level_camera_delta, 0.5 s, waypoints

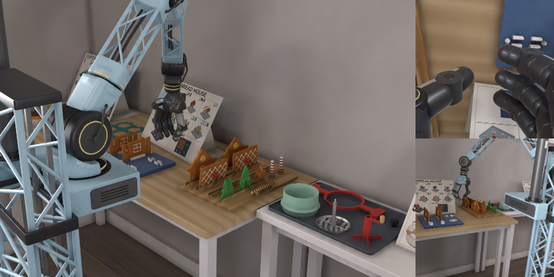R -137 742 2026, -4 100 6, -71 -7 70, 24, tips 0 -25 176, 30 22 178, 0 22 178, -30 23 178. Camera 908, 0 35 94, 100 -1 0

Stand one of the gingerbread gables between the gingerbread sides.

R615482415499500500501t500500499i500500500m500500499r500501500
